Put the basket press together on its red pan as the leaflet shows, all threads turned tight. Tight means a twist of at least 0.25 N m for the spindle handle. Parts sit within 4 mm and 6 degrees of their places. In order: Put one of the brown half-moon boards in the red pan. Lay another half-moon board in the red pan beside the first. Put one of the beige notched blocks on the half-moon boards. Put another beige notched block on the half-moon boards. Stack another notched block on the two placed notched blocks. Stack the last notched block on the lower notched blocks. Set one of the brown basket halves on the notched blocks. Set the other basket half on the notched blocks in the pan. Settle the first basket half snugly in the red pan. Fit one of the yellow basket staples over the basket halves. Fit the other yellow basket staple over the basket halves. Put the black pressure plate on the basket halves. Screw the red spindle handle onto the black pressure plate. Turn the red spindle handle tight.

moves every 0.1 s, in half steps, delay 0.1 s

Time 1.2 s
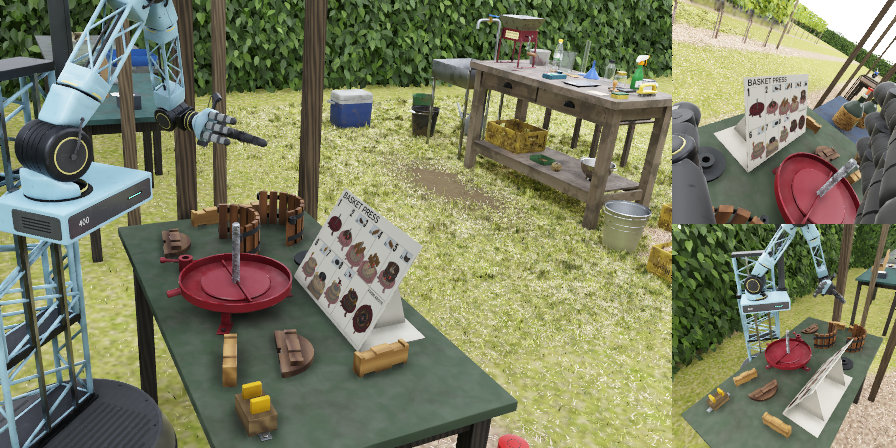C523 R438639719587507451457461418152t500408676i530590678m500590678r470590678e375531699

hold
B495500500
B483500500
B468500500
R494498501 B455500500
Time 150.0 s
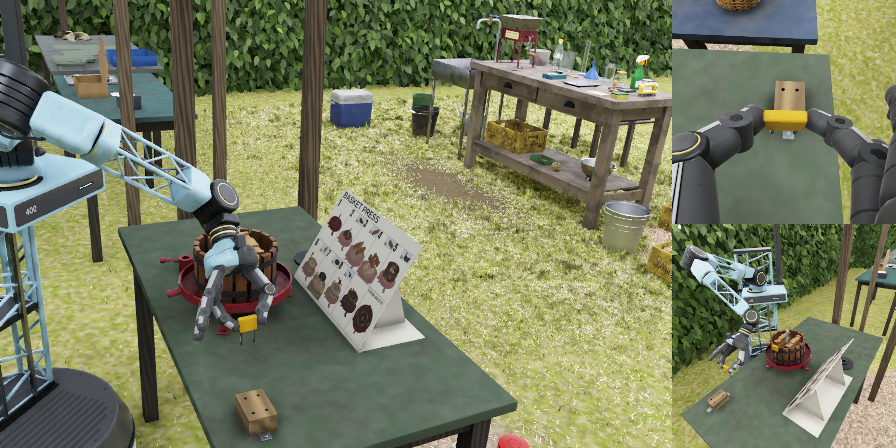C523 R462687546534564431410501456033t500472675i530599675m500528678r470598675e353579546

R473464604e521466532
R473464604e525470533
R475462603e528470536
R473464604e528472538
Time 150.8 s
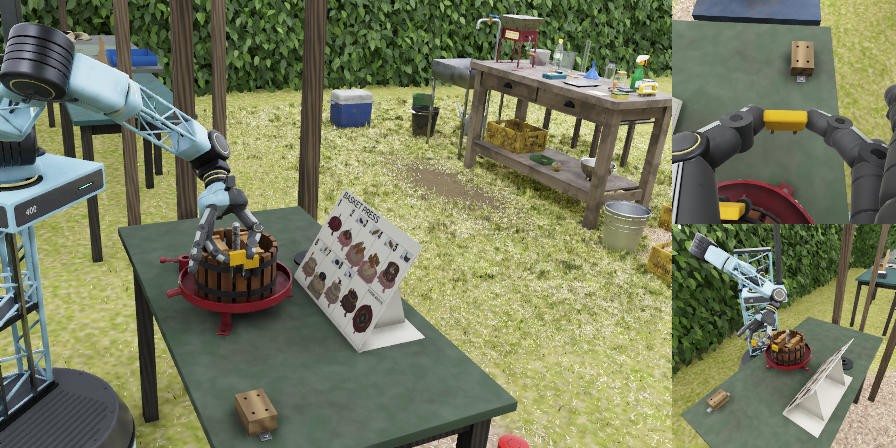C523 R450670589534564431410501456033t500472675i530599675m500528678r470598675e362565560

R473464604e535478549
R473462602e536478553
R475462603e539480556
R473464604e540482558
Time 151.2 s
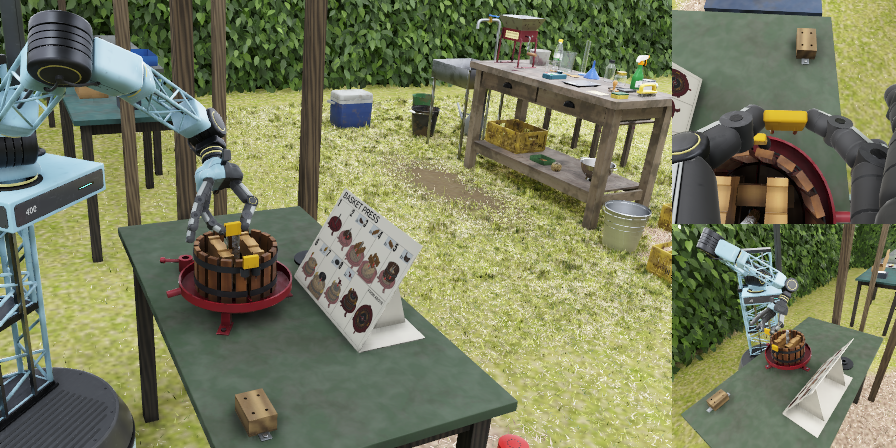C523 R445662611534564431410501457033t500472675i530599675m500528678r470598675e369560570

R473464604e538482560
R473462604e537484565
R475462603e536484567
R475462603e536486569
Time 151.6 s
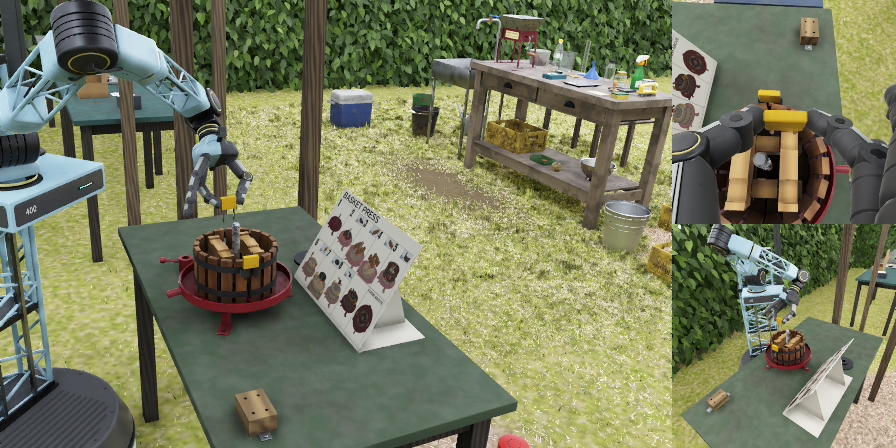C523 R439654633534564431410501457033t500472675i530599675m500528678r470598675e377556583

R473462604e535486572
R473474604e527472588
R475492602e522466602
R477522588e524476601
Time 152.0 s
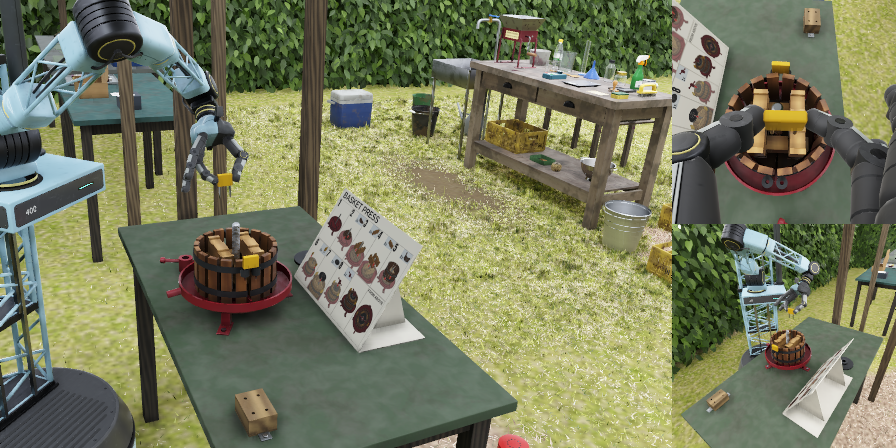C523 R434647654534564431410501457033t500472675i530599675m500528678r470598675e384551599

R485564562e523484599
R492588533e525496582
R498588515502500501500e533520547
R499574502e536536518
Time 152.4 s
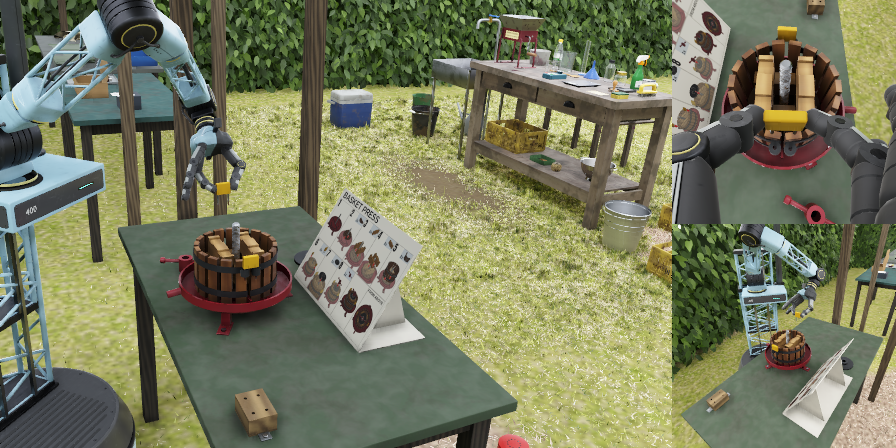C523 R431661666534563430410501457033t500472675i530598675m500528678r470598675e389548620

R500556498e530536505
R500534500
R500514500
hold
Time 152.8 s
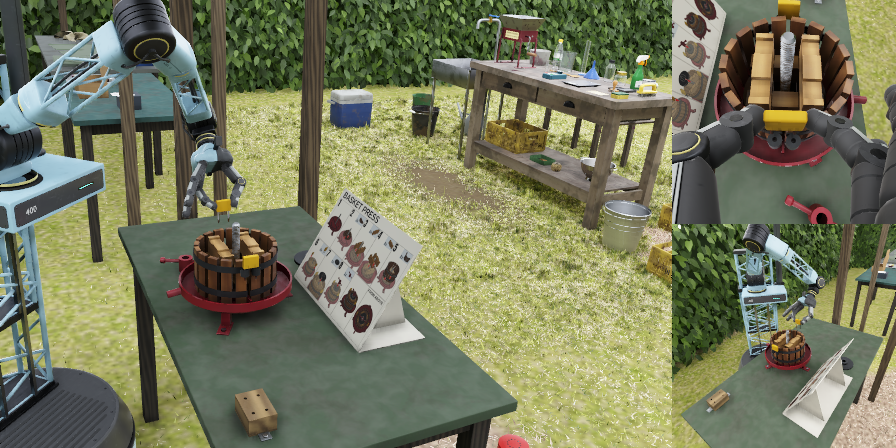C523 R431671666534564431410501457033t500472675i530598675m500528678r470598675e396555623

hold
R498500500
R499506502
R497514503500502500500
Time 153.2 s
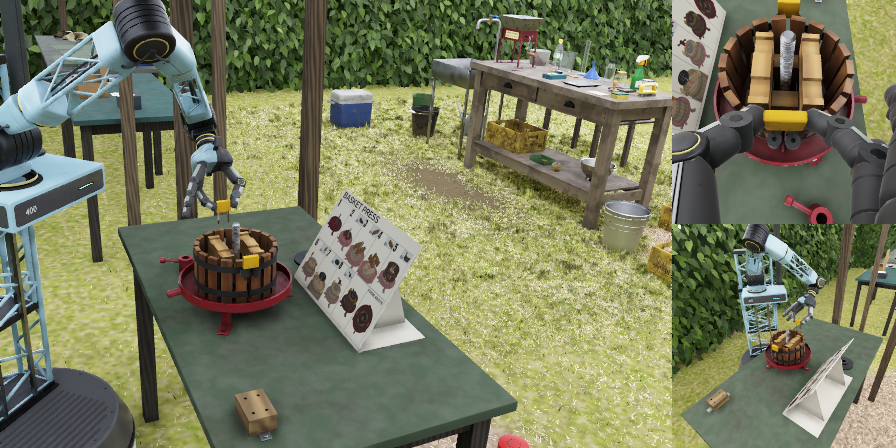C523 R431671666534564431410501457033t500472675i530598675m500528678r470598675e396555623

R497522505500504500500
R497528503
R498528500
R500518500
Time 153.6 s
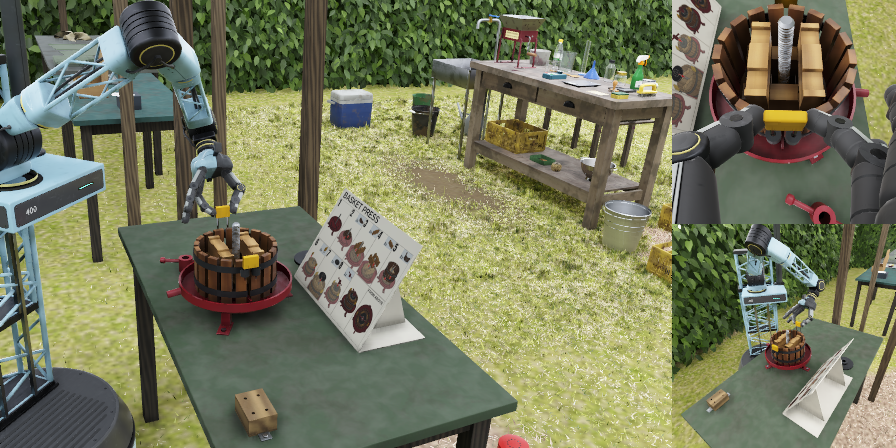C523 R430676667532564430409501458033t500472675i530598675m500528678r470598675e398558625

R500508500
R500502500
hold
hold
R500510500
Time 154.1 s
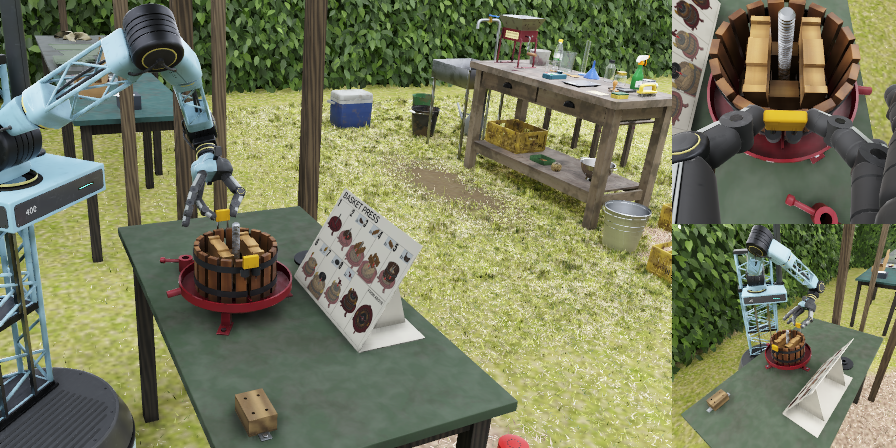C523 R430678667532564430409501458033t500472675i530598675m500528678r470598675e400560626

R500522500
R500532500e519528501
R500532500
R500524500
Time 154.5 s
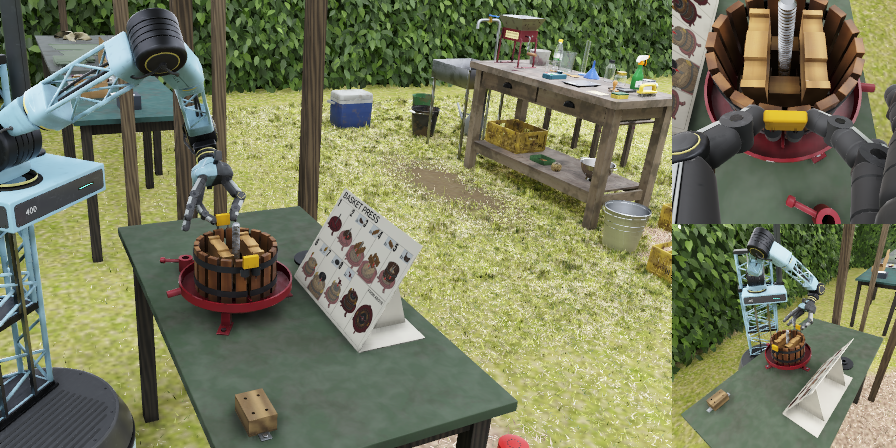C523 R430682667532564430409501458033t500472675i530598675m500528678r470598675e402563626

R500512500
R498506500
hold
R500500500
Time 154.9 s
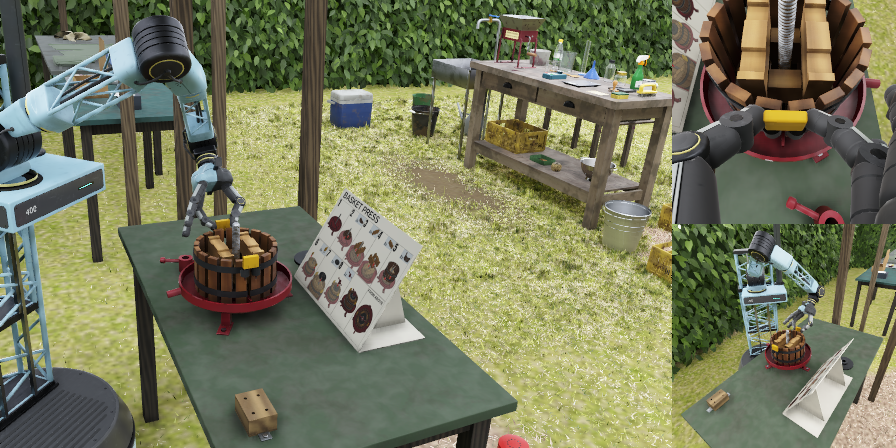C523 R430686667532564430409501458033t500472675i530598675m500528678r470598675e404566627

hold
Rt500518494m500468488
Rt500506498m500489497
Rt500499500m500500501
Rm500501500
hold
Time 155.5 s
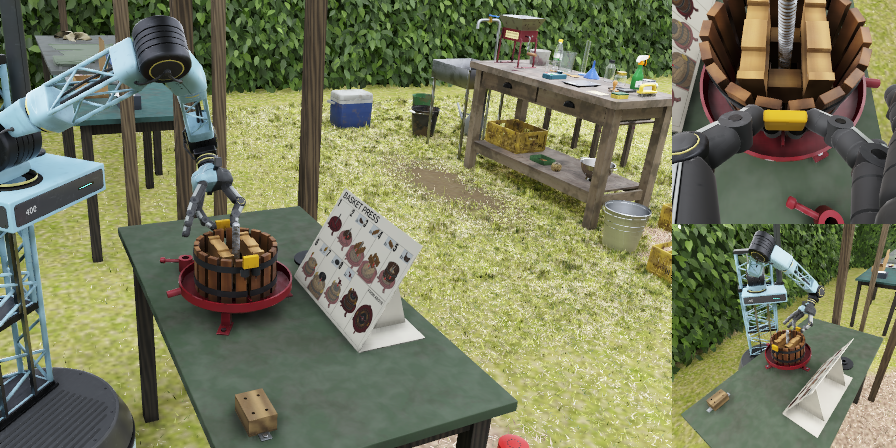C523 R430686667532564430409501458035t500470676i530598675m500529678r470598675e404566627

Rt500499500m500500499
Rt500497500m500502500
Rt500492500i500509495m500506500r500509495
Rt500491500i500515491m500507500r500515491
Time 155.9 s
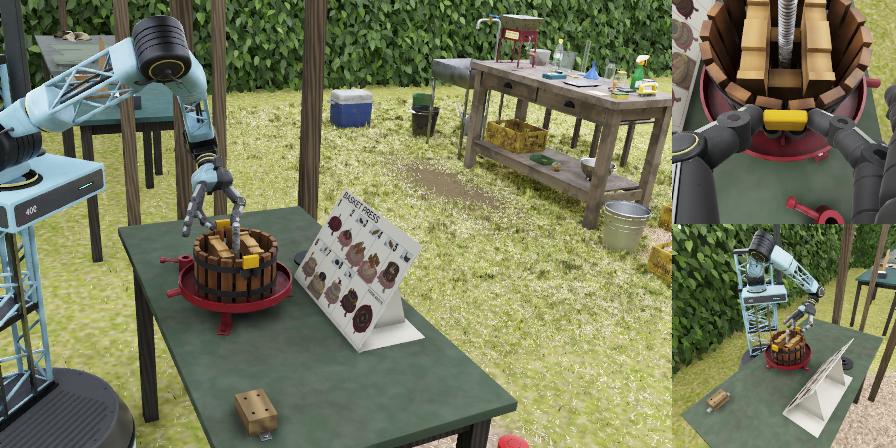C523 R430686667532564430409501458039t500469676i530598675m500531678r470598675e404566627

Rt500494500i500515490m500505500r500516490
Ri500513491m500501500r500514490
Ri500512491r500511491
Ri500510492r500509492
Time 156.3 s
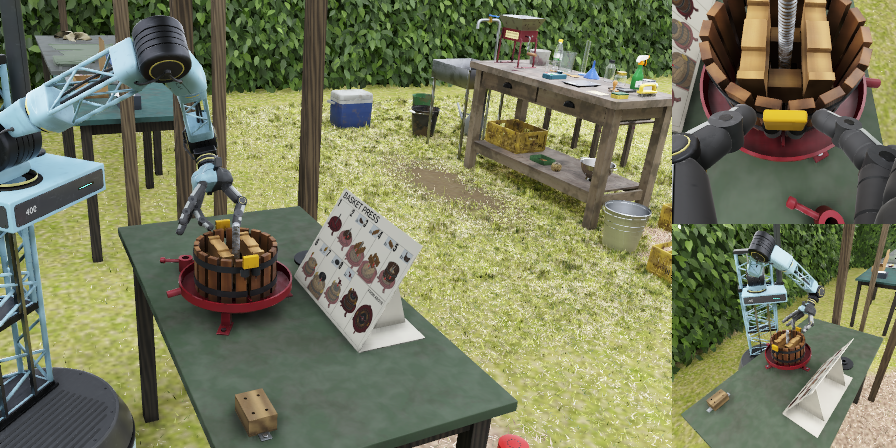C523 R430686667532564430409501458052t500461676i530614665m500537678r470615665e404566627

Rr500506495
R500496500i500503497r500504497
R500484500502498501500
R500468500
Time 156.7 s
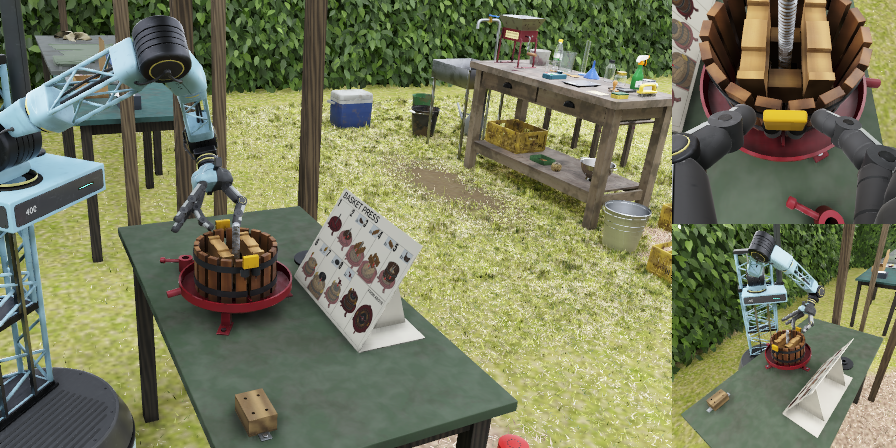C523 R430686667532564430409501458052t500461676i530624658m500536678r470624657e404565627

R505444503507496502500i500504497
R515430511509492504500e458450465
R540444529512490505500i500503497e475472473
R566474547512490507500e500504492
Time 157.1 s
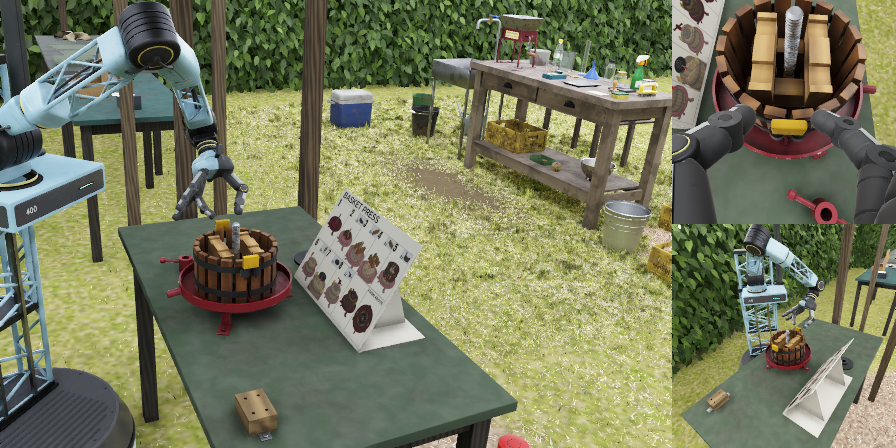C523 R432675668533568435411501455052t500461676i530624658m500536678r470625657e397557622

R579510558510490506500e525532510
R577532559509492504500e539548523
R577542557507492504500e542556528
R577544559507492504500e541558531
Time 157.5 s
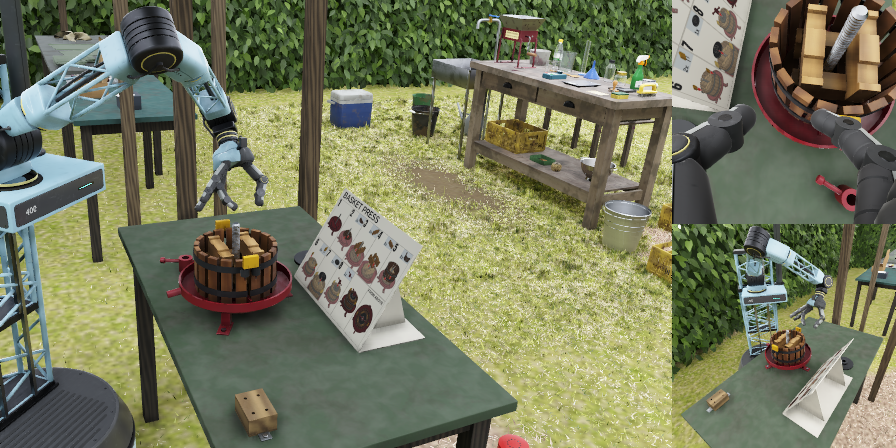C523 R446675679534574442414500450052t500461676i530625657m500536678r470625657e401562623

R577546559509492502500e540560533
R577546559509492502500
R577546557509492502500
R577546559507492502500
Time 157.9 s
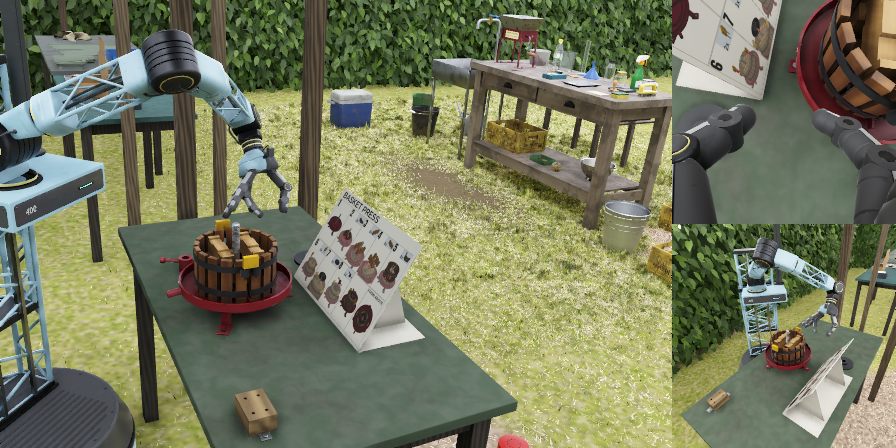C523 R463685692533578448416499446052t500461676i530625657m500536678r470625657e409575630

R575546557507492502500
R575548559509492504500
R572554554509492504500e527572532
R566562547509490504500e524572529
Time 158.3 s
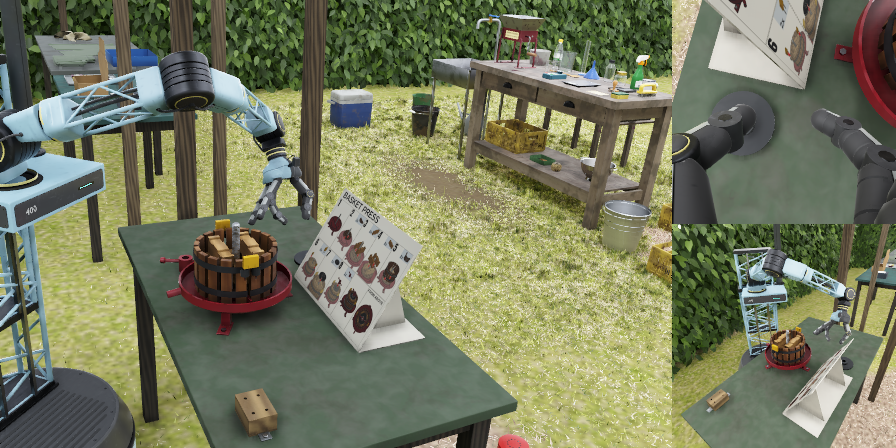C523 R479694704533582453419499442052t500461676i530625657m500536678r470625657e415587640

R549570537512490505500
R531570523512490505500
R515562511509490504500
R505548503507492502500
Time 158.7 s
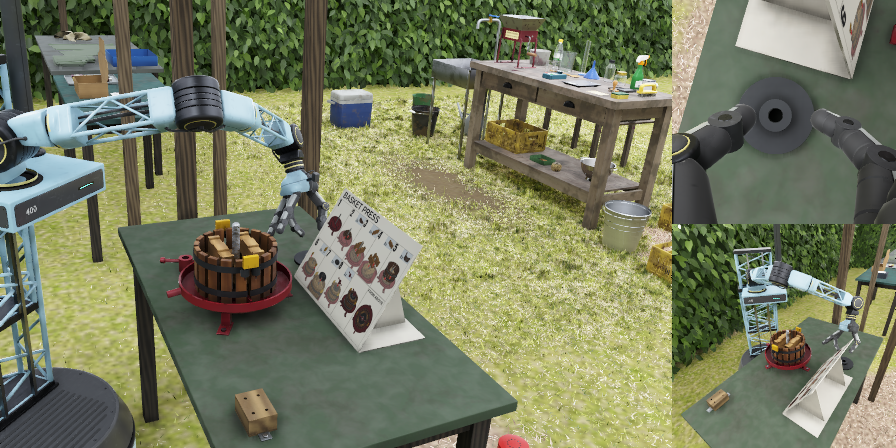C523 R490708712531587461422499437052t500461676i530625657m500536678r470625657e420601644

R500526500
R500508498
hold
hold
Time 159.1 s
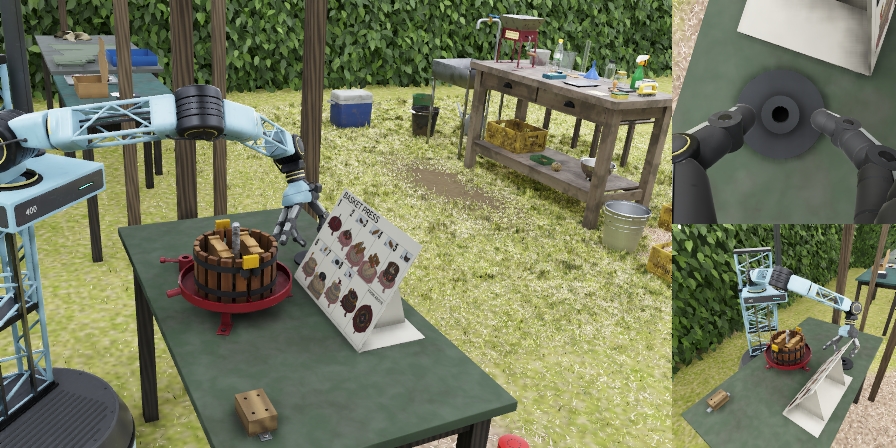C523 R491715713531588465425500434052t500461676i530625657m500536678r470625657e421605643

R504522499t500497500m500503500
R506544500
R506558500
R504550501
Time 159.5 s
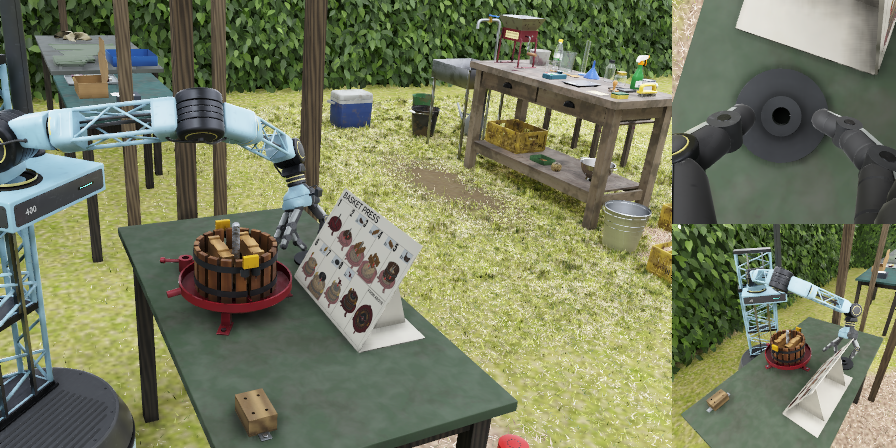C523 R491719713531588465424500434055t500460676i530625657m500538678r470625657e421608644

R502534500
R500520500
hold
R498508500
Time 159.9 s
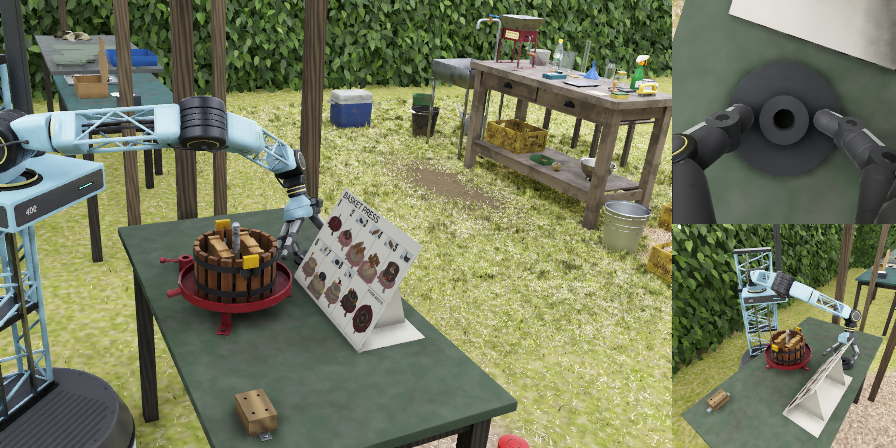C523 R492727713531588464424500434057t500459676i530625657m500539678r470625657e422612646

hold
Rm500501501
Rt500501500m500499500
R500508500t500505500m500496500
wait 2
Rt500505500
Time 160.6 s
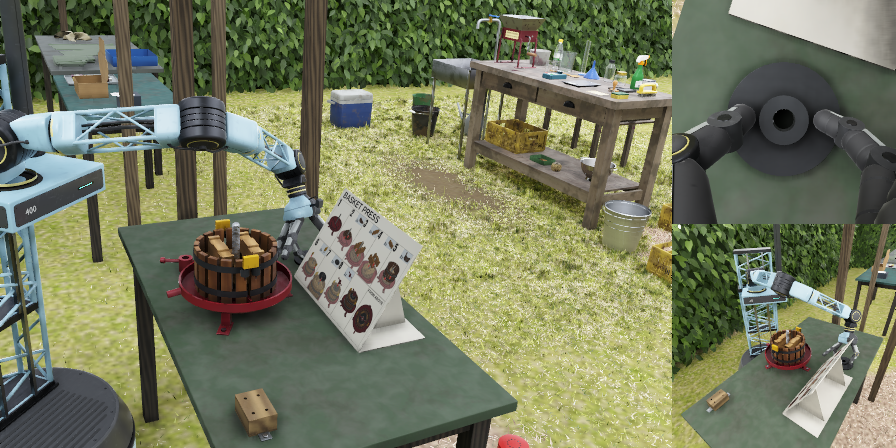C523 R492727713531588464425500434054t500461676i530625657m500539677r470625657e422612646

Rt500505500
Rt500505500m500501501
Rt500505500
Rt500505500
Rt500505500
Rt500505500
Rt500509498i500497503m500486498r500499501
Rt500518494i500493506m500471492r500495504
Rt500525490i500493506m500460486r500491507
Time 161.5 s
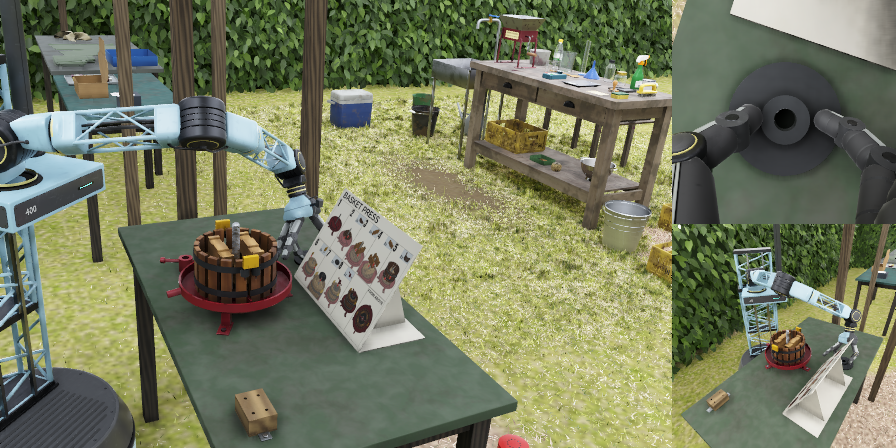C523 R492727713531588464425500434047t500468676i530625657m500539678r470624657e422612646

R496508499i500492506m500467488r500492507
R490506501499498502500t500526490i500492506m500465487r500492506
R480504503499494502500t500526491i500492506r500492506
R459504510500488502500i500492505r500492505e498490486
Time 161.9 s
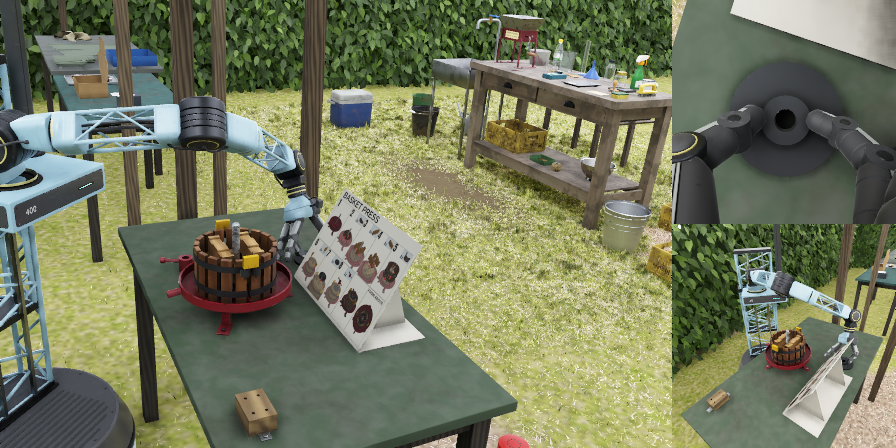C523 R492727713532588465425501434038t500470675i530615664m500531676r470615665e422612646

R439504518500482502500i500492505r500492505e497486482
R420504525499476502500i500492505r500492505e496480485
R410504527499472502500i500492505r500492504e495474489
R404504527499470502500i500492504r500494503e495474489
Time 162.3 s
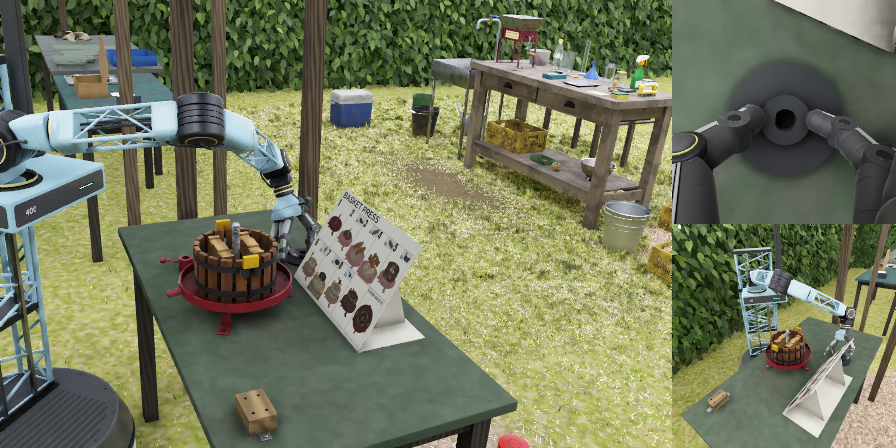C523 R482727716536588469433501425038t500470675i530606671m500531676r470605671e421608642

R406504526499470502500e496478491
R406504528500470502500r500495502e496482493
R406504528500472502500i500496502
R404504527500472502500
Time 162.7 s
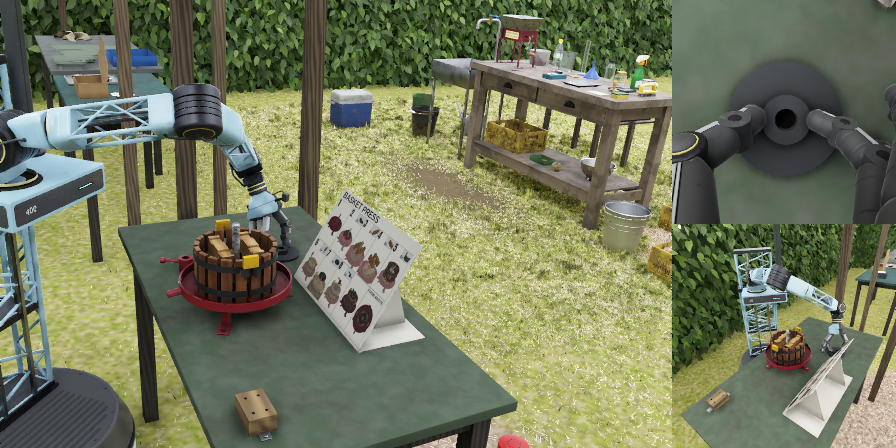C523 R464727721542588477451501413038t500471675i530598675m500532677r470600674e420603640

R406506526500472500500i500497501r500495502
R406506526500470500500
R406506528500470502500e500496506
R406506528502470501500
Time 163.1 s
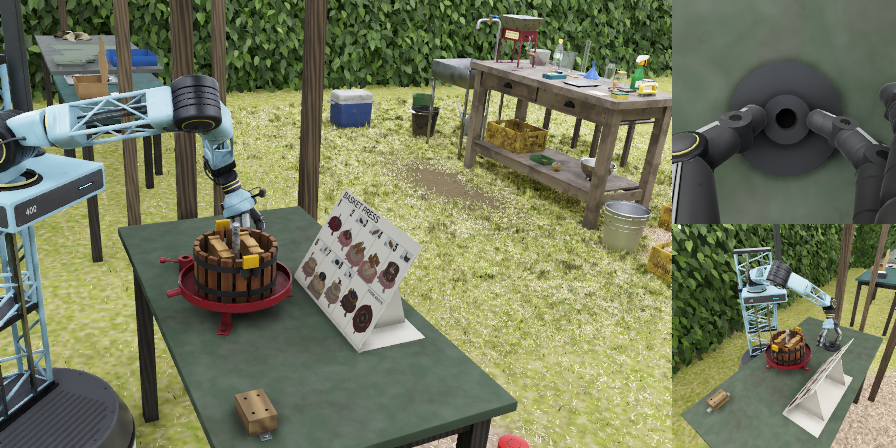C523 R445727727546588485470500405038t500471675i530594676m500532677r470598674e419599642

R408506526502472501500
R406506526500472502500
R406506526500472502500
R406506526502470501500e500502523
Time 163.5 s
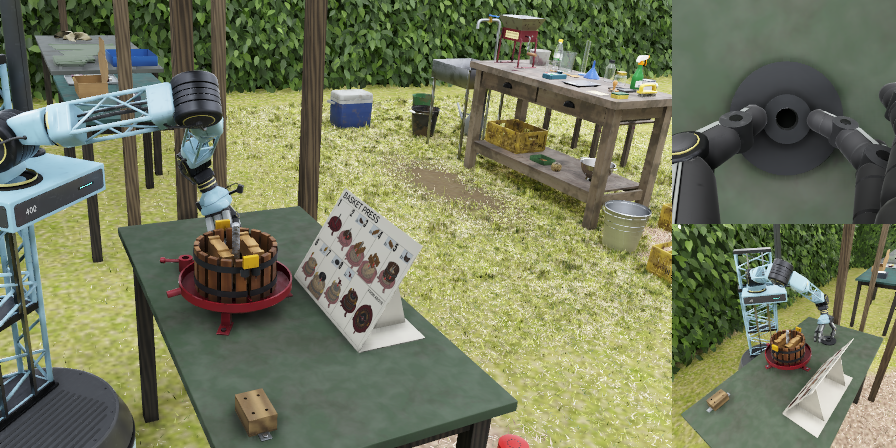C523 R427727733547588495490500400037t500472675i530594676m500533677r470598675e419597645

R406506526502470501500e502508522
R406506526500470502500e501510529
R406506526500470502500e500510533
R406506526500470502500e501510535
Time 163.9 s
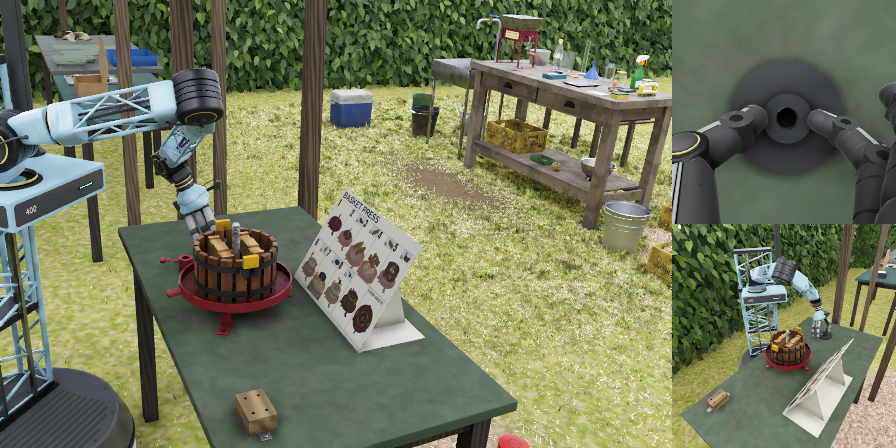C523 R409727738547588505512500401037t500472675i530594676m500533677r470598674e419597651

R408506526500470502500
R408506526500472502500
R408506526500470502500
R406506526500470502500
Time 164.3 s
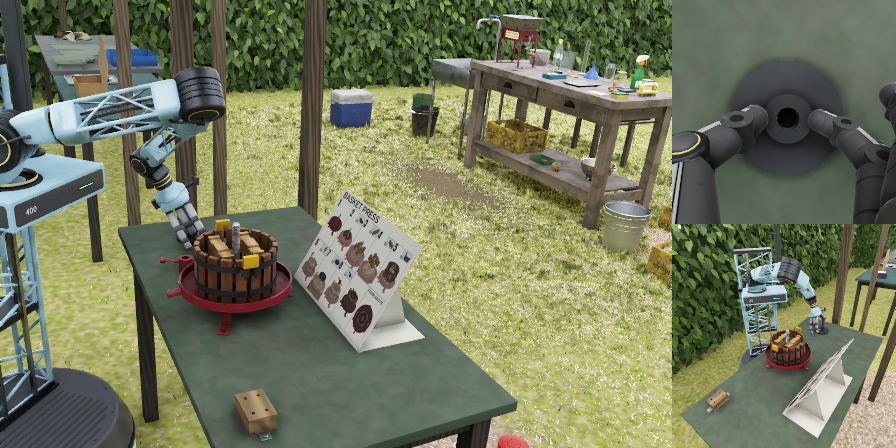C523 R391727744545588515532500405037t500473675i530594676m500533677r470597675e418597659

R406506526500470502500e497520552
R408506526500470502500
R408506526500470502500
R406506526500470502500
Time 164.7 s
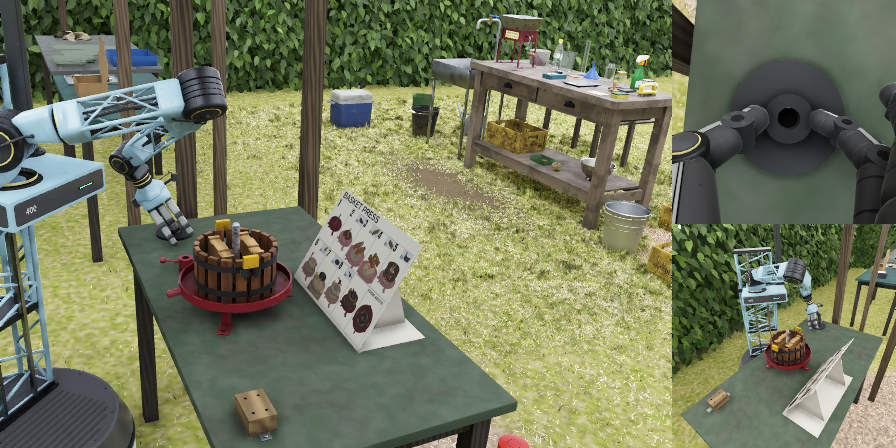C523 R373727749541588524551499414037t500474675i530594676m500534677r470597675e417599670

R408506526500470502500
R419506523500474502500e489522552
R431506520500478502500
R450506513501484504500
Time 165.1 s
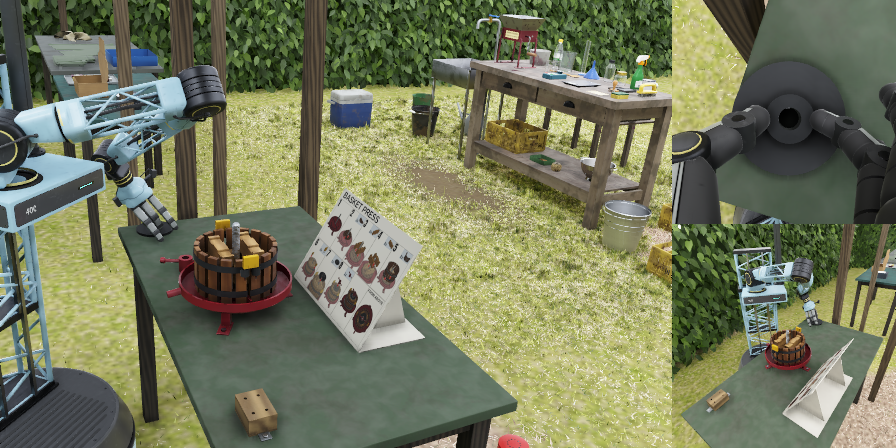C523 R356727755536588531567499426037t500475674i530594676m500535677r470597675e414601683

R465506509502490501500
R479506505502494501500
hold
hold
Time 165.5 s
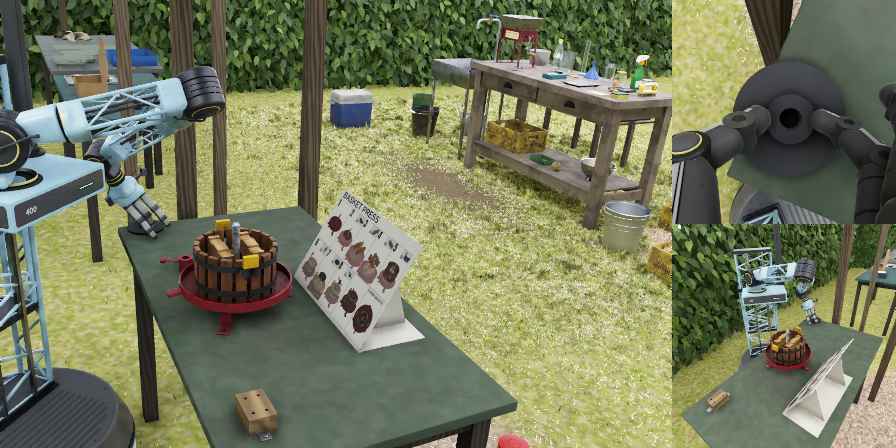C523 R349727757533588534573499432037t500475674i530594676m500536677r470597675e413602688

hold
R500500500500500500500
hold
hold
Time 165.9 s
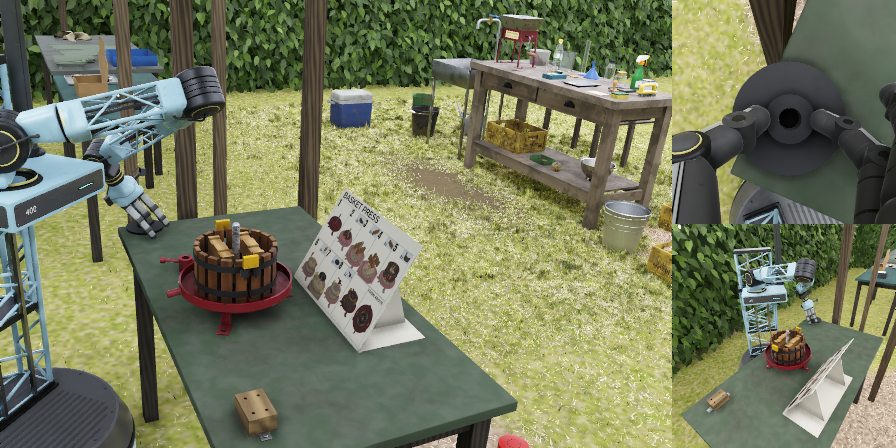C523 R349726757533588534574499432037t500475674i530594676m500535677r470596675e412602689

hold
R500500500
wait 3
Rt500521492m500463487
R500502500t500510497m500481496r500499500
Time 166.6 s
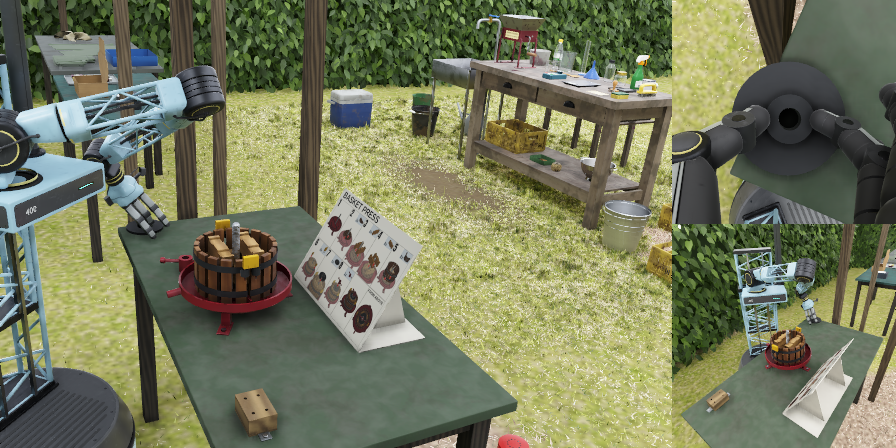C523 R349726757533588534573499432037t500474675i530594676m500535677r470595675e412602688

R500504498500500502500t500500499m500499500r500501500
R498506499t500499500m500501500r500500501
Rr500500501
Rt500499500r500499500
Rm500501500
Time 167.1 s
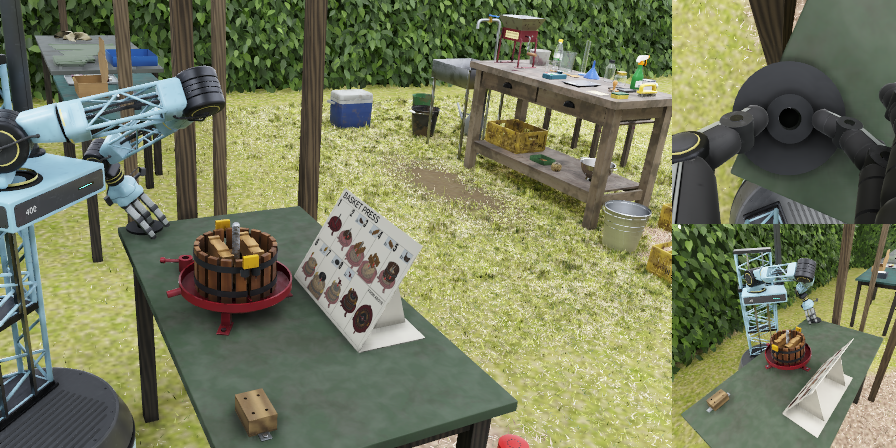C523 R348727757533588534573499432041t500473675i530594676m500537678r470597676e412602688

Rt500493500i500504498m500505500r500502498
Rt500483501i500515492m500510500r500512493
Rt500476501i500517491m500515501r500522487
Rt500471500i500520487m500519500r500519488
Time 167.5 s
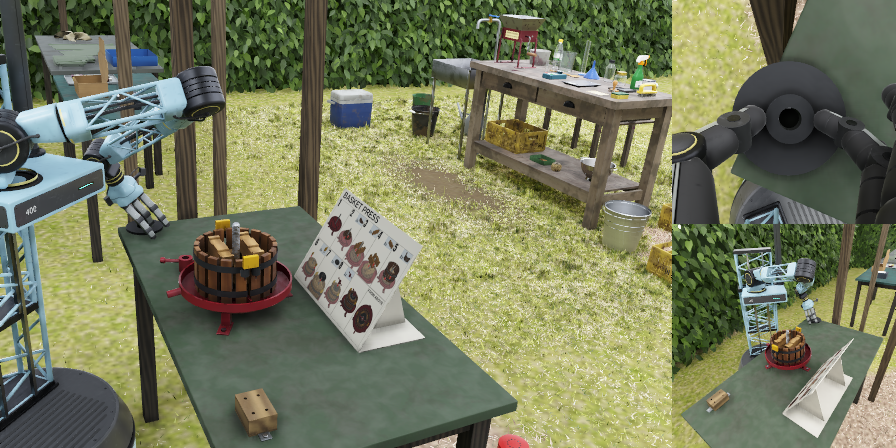C523 R348727757532588534574499432048t500469674i530599674m500540677r470600673e412602688

R502506500500500502500t500471499i500517488m500522500r500516489
Rt500479499m500524499r500509493
Rt500492500i500507495m500525499
Rt500501501i500503497m500520499
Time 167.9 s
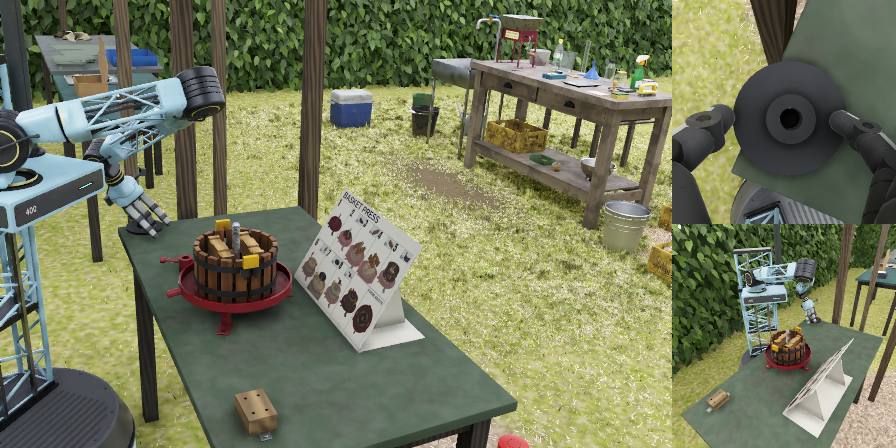C523 R348727757532588534574499432097t500438675i530621660m500558677r470623658e413602688

R500500500t500504501m500499501r500503497
Rm500488502
R500496500i500505496m500486502
R500494500i500505496m500490501
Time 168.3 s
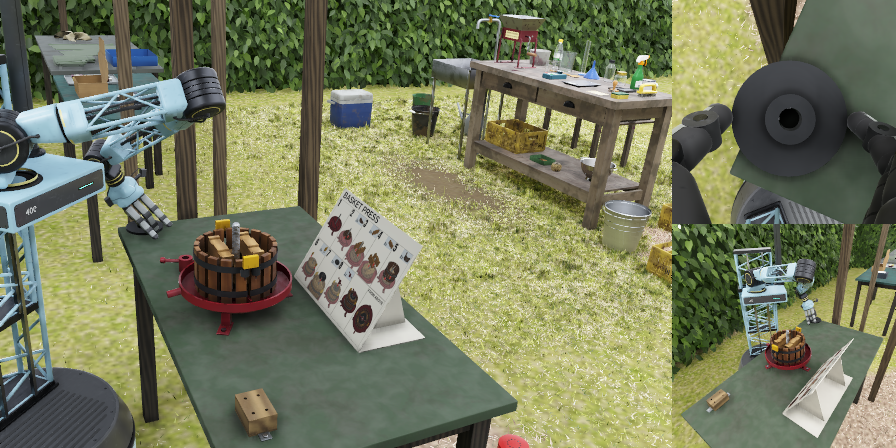C523 R348727757532588534574500432107t500439675i530620661m500569677r470622659e413603687

R500490500m500494500
R498486500m500496500
R500486500496500501500
R499486502488500503500
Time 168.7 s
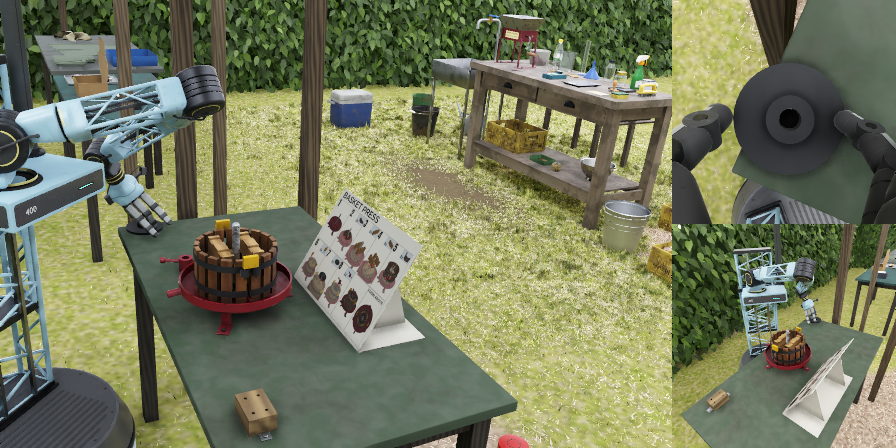C523 R348725757532588535573500432097t500439676i530624658m500559678r470622659e413601687

R497488505483500506500
R498494507479502507500
R500500506477502508500
R498500509477502508500
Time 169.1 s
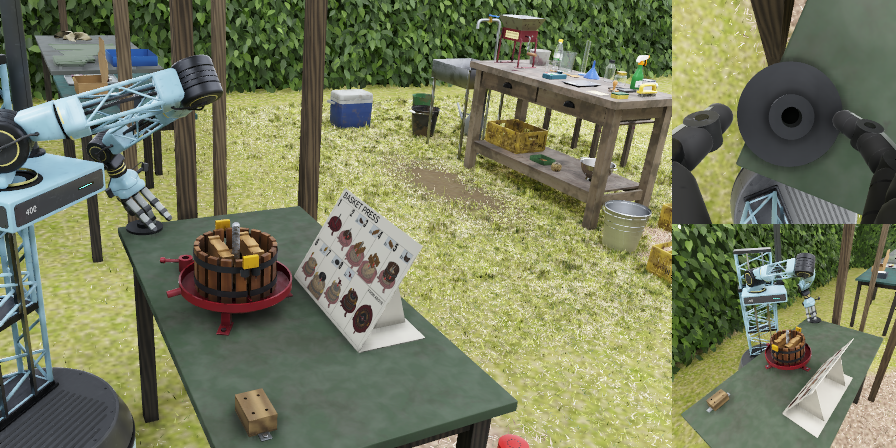C523 R348723757529593524573495432096t500439675i530624657m500558678r470622659e410594689

R498500509477502508500
R498498507477502508500e492494517
R498500507477502508500
R498502507475502508500
